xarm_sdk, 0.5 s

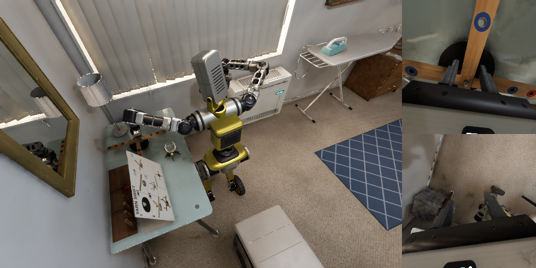R 460 -283 951, 0 0 -100, -79 -62 0, 64. L 372 499 810, 0 -1 -100, -100 8 -1, 43. Base. Camera -714 399 1947, 61 -22 -76, -42 -90 -7
right.set_servo_cartesian([459.6, -283.0, 951.1, -179.9, 0.0, -51.9])
right.set_gripper_position(492)
left.set_servo_cartesian([372.3, 499.0, 809.8, -179.7, -0.4, -94.7])
left.set_gripper_position(336)
base.move(0.0, 0.0, 0.0)

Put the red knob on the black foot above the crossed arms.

right.set_servo_cartesian([459.5, -283.2, 951.2, -179.8, 0.0, -51.9])
left.set_servo_cartesian([355.1, 558.9, 859.3, -179.6, -0.5, -94.7])
